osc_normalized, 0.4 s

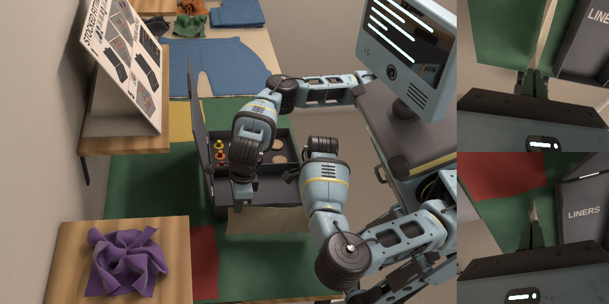R 553 58 146, 4 0 -100, -1 -100 0, 2. L 354 66 146, 1 0 -100, -1 -100 0, 2. Base. Camera 701 902 1126, -10 -73 -67, -99 10 3

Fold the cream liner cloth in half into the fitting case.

[0.017, -0.300, -0.008, 0.000, 0.000, 0.000, 0.94, 0.020, -0.309, -0.012, 0.000, 0.000, 0.000, 0.94, 0.000, 0.000, 0.000]
